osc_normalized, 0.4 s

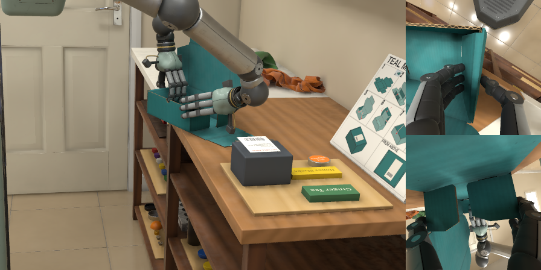R 534 -61 943, -35 83 -43, -94 -33 11, 126, tips 0 -93 133, 23 81 142, 0 85 140, -23 78 144. L 458 129 926, 8 -19 -98, -41 89 -21, 28, tips 0 21 144, 23 -24 146, 0 -24 146, -23 -24 146. Base. Camera 72 -1895 1489, 23 92 -32, 97 -22 5

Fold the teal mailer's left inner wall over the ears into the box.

[-0.001, 0.003, 0.000, 0.000, 0.000, 0.000, -1.00, 0.000, 0.000, 0.000, 0.000, 0.012, -0.009, 0.000, 0.000, 0.000, 0.000, 0.008, -0.001, -0.012, 0.037, 0.008, -0.315, -0.151, 0.002, 0.88, 0.000, -0.026, -0.012, 0.000, 0.023, -0.004, 0.000, 0.023, -0.004, 0.000, 0.018, -0.003, 0.000, 0.000, 0.000]
